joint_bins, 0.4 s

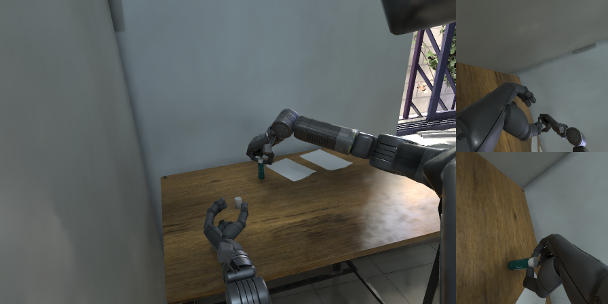R joints 62 60 -40 74 48 -60 -1, 621 -556 79, 7 -34 -94, 100 2 7, 9, tips 18 29 107, 18 62 108, 6 44 69, -10 40 61, -21 40 55. L joints 23 -5 -40 102 6 -18 106, 493 -177 158, 17 -95 28, -98 -13 15, 42, tips 15 -19 124, 23 -75 125, 6 -75 125, -10 -40 66, -22 -39 60. Torso joints 185. Camera 160 277 543, 54 -74 -40, -82 -56 -8

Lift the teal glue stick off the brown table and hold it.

137 137 142 162 161 93 136 0 128 128 128 128 128 128 128 128 126 128 129 126 128 128 126 128 128 128 128 128 128 128 111 128 128 128 128 128 128 128 128 128 128 128 128 128 128 128 128
